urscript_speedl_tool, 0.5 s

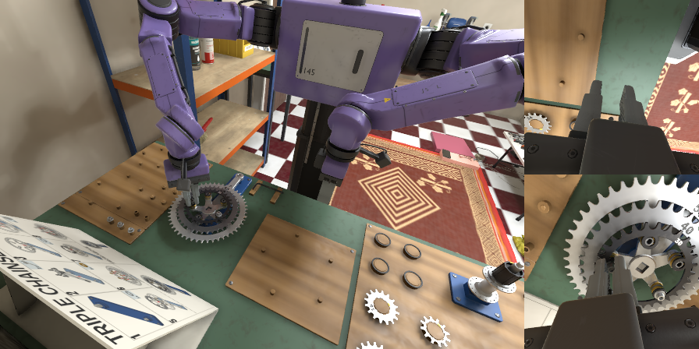R -146 475 436, 0 100 0, 93 0 37, 9. L 192 419 426, 0 100 0, 42 0 91, 24. Base. Camera 546, 5 65 75, 100 -8 0

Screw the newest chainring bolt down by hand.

speedl(in_tool([-0.001, 0.000, 0.000, -0.01, -0.01, 2.20]), a=5) # right
rq_move(255) # right
speedl(in_tool([0.000, 0.000, 0.000, 0.00, 0.00, 0.00]), a=5) # left
rq_move(190) # left
set_base([0.000, 0.000, 0.000])
